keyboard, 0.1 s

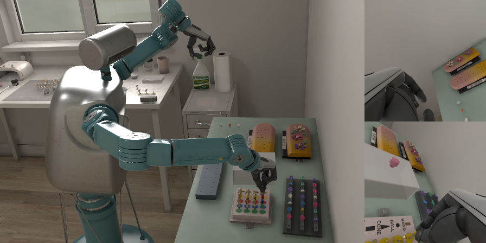R 183 812 1103, 4 100 3, 84 -5 54, 0, tips 13 40 125, 17 49 125, 6 43 74. L 29 543 1617, 0 100 0, -100 0 -9, 7, tips 18 -31 106, 18 -63 108, 7 -43 74. Base. Camera 879, -4 45 89, 100 9 0

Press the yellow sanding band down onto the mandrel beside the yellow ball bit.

R> f2 thumb 1 7 -3 index 1 -9 -3 middle 0 0 -3
